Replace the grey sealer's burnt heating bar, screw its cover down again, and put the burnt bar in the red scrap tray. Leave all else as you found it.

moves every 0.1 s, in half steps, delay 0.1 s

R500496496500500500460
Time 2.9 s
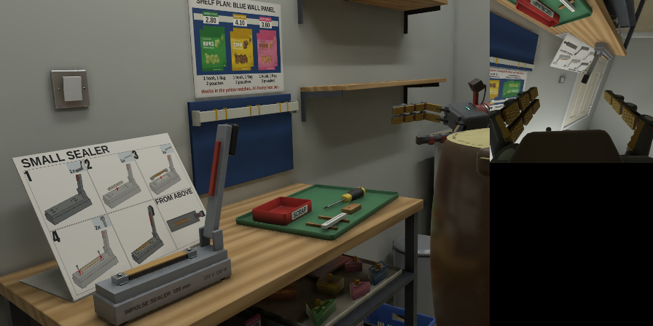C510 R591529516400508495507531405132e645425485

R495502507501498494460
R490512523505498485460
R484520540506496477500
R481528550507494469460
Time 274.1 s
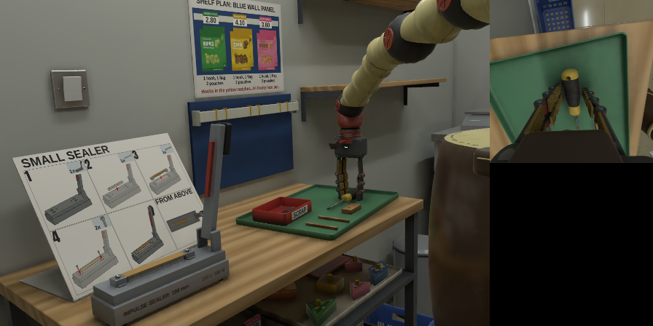C510 R580587604500600500568500427048e592478507

R499444492
R501428490508500501500
R502438478512500501500
R503440474516500502500
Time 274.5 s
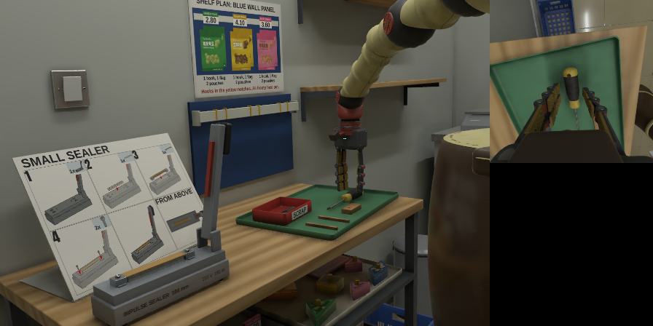C510 R580579604500600502568502427051e592466506

R503446468522500504500
R504446463530500503500
R506446457533500505500
R504442455535500505500
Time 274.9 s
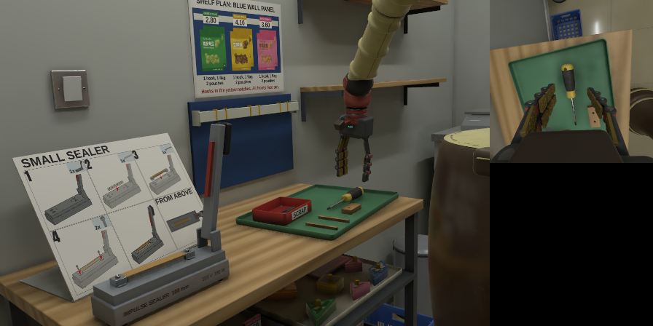C510 R580568598497598520568516429070e593440498

R506442455535500505500
R504442455535500505500
R508442457537500504500
R506442457537500504500
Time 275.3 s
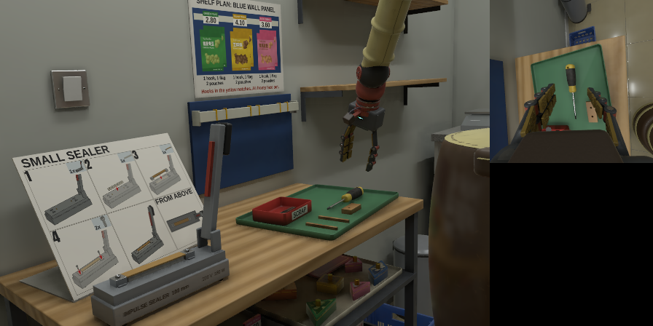C510 R582557588494589545567537436070e595420484

R506440455537500504500
R506442457537500504500
R508450461531500505500
R505460469524500504500
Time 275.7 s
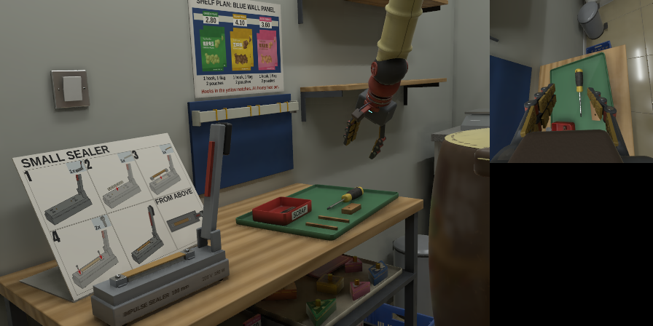C510 R583544579491573568566555449070e597409470

R502474484516500502500
hold
hold
hold
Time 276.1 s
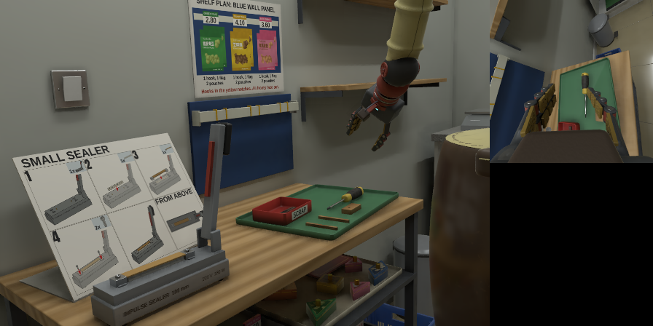C510 R583539575490564576564563456070e598406466

R502496498
hold
hold
R498496496
